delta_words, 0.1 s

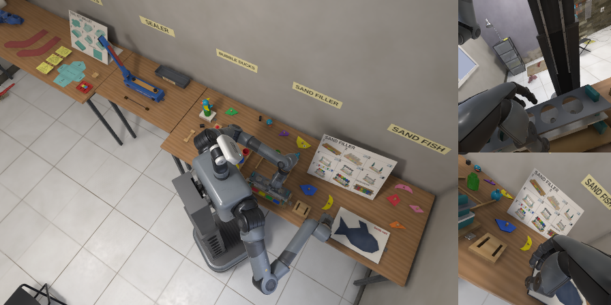R 422 1647 404, -1 100 -1, 60 1 80, 22, tips 17 27 123, 25 66 125, 6 66 125, -13 40 67. L 169 1678 646, -18 98 12, 40 -4 92, 45, tips 16 -4 123, 27 -89 124, 6 -43 69, -13 -41 61. Base. Camera 1798, -4 89 46, 100 5 0

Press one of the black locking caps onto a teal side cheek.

R right 0t500500500i500500500m500500500r500500500 L up 1 open 6t501504501i501497501m500500504r500501505 B500500500
